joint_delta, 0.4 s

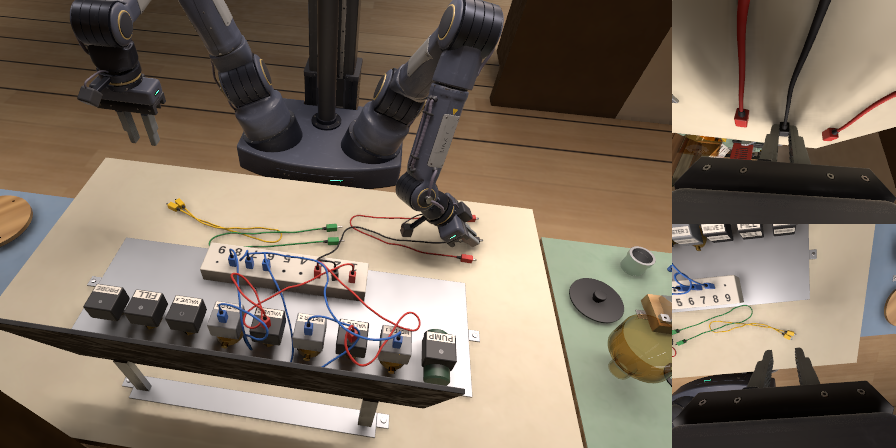R joints -16 7 -15 88 -19 86 3, 412 -297 257, 0 -1 -100, -1 -100 1, 31. L joints -1 34 -12 119 -75 62 -28, 358 406 18, -13 70 -71, -98 -19 0, 13. Torso joints 476. Base. Camera 1043 158 797, -65 -7 -75, -14 99 3

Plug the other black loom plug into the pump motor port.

L510453515481555504434487 B500500500
